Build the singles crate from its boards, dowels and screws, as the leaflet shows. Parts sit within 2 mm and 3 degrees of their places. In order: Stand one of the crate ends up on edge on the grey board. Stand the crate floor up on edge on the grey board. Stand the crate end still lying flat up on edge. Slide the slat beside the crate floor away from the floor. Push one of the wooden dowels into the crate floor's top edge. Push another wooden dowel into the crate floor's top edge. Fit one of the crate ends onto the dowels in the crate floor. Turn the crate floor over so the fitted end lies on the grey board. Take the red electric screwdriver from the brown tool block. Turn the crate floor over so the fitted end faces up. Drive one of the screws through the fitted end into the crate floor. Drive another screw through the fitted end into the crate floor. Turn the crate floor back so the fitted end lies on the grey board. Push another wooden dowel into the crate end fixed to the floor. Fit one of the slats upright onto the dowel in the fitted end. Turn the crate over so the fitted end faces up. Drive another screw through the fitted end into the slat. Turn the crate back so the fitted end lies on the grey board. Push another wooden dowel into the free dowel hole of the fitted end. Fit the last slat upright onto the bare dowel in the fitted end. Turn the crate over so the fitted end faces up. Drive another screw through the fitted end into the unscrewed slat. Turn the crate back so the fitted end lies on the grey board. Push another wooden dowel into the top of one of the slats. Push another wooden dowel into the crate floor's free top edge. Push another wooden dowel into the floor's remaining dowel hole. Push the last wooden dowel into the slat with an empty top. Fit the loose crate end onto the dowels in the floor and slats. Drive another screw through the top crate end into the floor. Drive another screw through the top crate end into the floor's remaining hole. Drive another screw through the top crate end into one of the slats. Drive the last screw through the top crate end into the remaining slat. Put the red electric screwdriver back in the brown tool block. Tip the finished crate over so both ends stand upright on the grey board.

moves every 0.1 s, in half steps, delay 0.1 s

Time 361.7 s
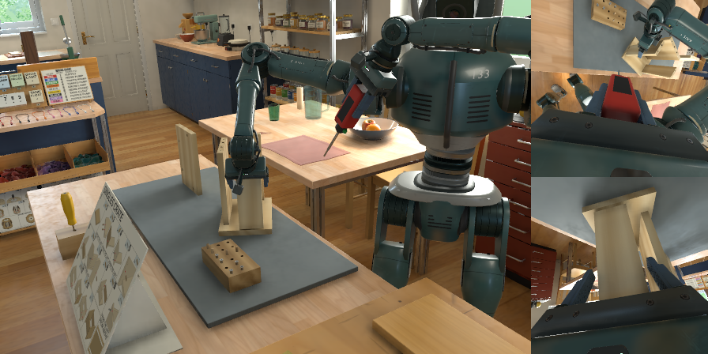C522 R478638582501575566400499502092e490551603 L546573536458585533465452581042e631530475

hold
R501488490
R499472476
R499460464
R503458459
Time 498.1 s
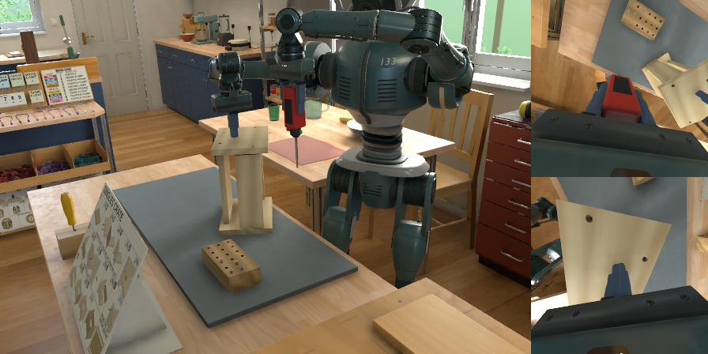C522 R469606598500600500408500461000e456567673 L512576548500600500434500575042e585529532

R499506432
R501504460
hold
hold
hold
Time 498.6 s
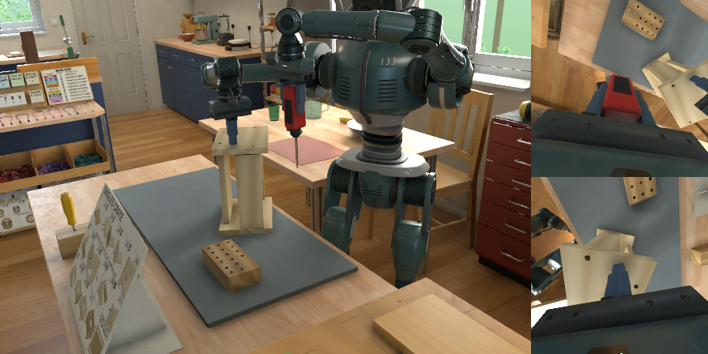C522 R469607586500600500408500461000e452569657 L512576548500600500434500575042e585529532

hold
hold
R500506500
R500518500
R500526502
R500526502
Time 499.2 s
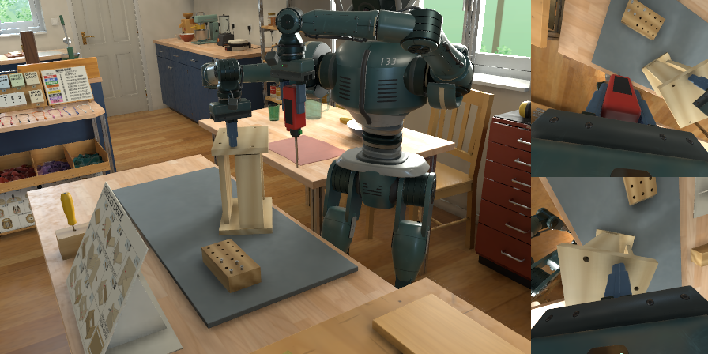C522 R469609586500600500408500461000e452569657 L512576548500600500434500575042e585529532

R500532502
R500540502
R500544502
R500546502
hold
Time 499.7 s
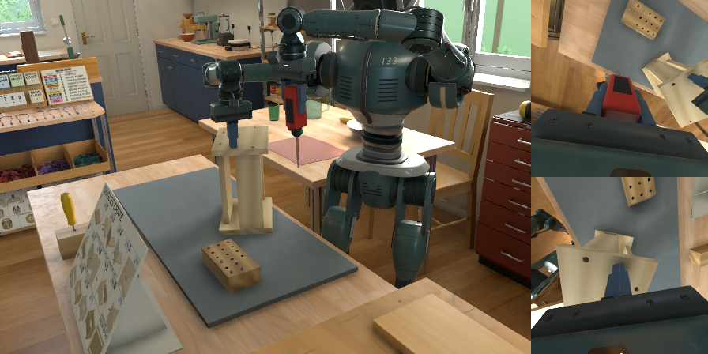C522 R469609586498600499408498462000e452569658 L513576549500600500434500575042e585529532

R500544502
R500542502
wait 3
R498510500502500498500
R500514502501500496500
R500504502
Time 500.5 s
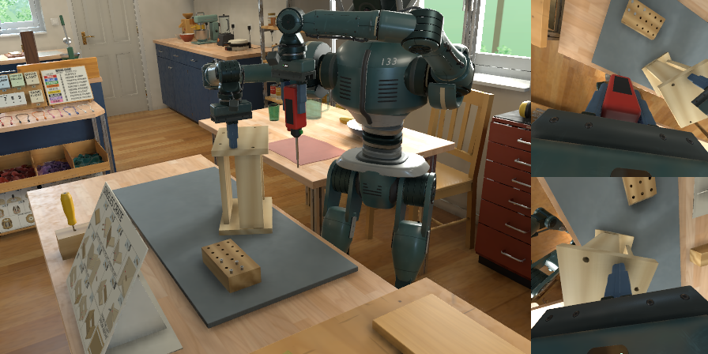C522 R469609586499600500408499461000e452570657 L512576548500600500434500575042e585529532

R501490506
R500486530
R500486559
R501494587
R503498598
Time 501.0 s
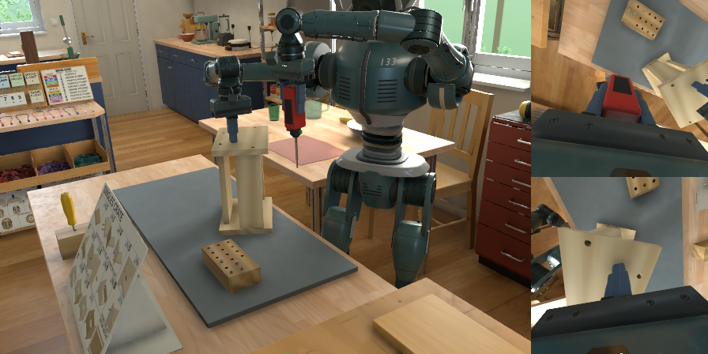C522 R469607594500600499408500462000e454568664 L512576548500600500434500575042e585529532

R501500603
R501500603
R501500603
R501500601e584480600
R501504589502500500500e579490582
